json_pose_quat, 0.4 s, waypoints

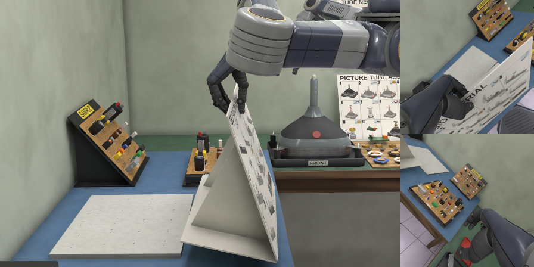R 405 -619 281, 0 0 -100, 89 46 0, 47, tips 15 15 124, 24 78 126, 6 77 125, -10 40 66, -21 39 59. L 394 115 290, -28 -10 -96, -96 -3 28, 0, tips 16 -39 124, 21 -52 125, 4 -50 124, -12 -48 121, -28 -50 109. Base. Camera 91 1351 531, 29 -93 -22, -96 -29 -3
{"right": {"position": [0.405, -0.619, 0.281], "rotation": [0.001, -0.522, -0.853, -0.002], "gripper": 0.047, "thumb": [0.015, 0.015, 0.124], "index": [0.024, 0.078, 0.126], "middle": [0.006, 0.077, 0.125], "ring": [-0.010, 0.040, 0.066], "little": [-0.021, 0.039, 0.059]}, "left": {"position": [0.394, 0.115, 0.290], "rotation": [0.134, 0.715, -0.683, -0.066], "gripper": 0.000, "thumb": [0.016, -0.039, 0.124], "index": [0.021, -0.052, 0.125], "middle": [0.004, -0.050, 0.124], "ring": [-0.012, -0.048, 0.121], "little": [-0.028, -0.050, 0.109]}, "base": [0.000, 0.000, 0.000]}

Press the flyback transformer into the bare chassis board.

{"right": {"gripper": 0.048}, "left": {"position": [0.402, 0.116, 0.261], "rotation": [0.161, 0.730, -0.658, -0.088], "thumb": [0.020, -0.072, 0.106], "index": [0.019, -0.029, 0.112], "middle": [0.005, -0.041, 0.119], "ring": [-0.012, -0.045, 0.120]}}
